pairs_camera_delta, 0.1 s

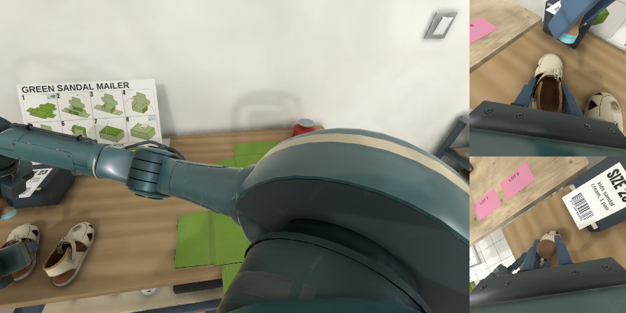R -527 120 488, -43 75 50, 14 -50 86, 27. L -496 217 488, -41 11 91, 85 -31 42, 47. Base. Head -60 38. Camera 498, 0 -79 -61

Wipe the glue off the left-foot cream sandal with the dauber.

R: position x=+4 y=-6 z=-5 grip=-27 | L: position x=+0 y=+1 z=+1 rotation rx=-0.5 ry=+0.0 rz=+0.0 grip=+17 | base forward=+0 left=+0 turn_left=+0.0 | head pan=+0.1 tilt=+0.0
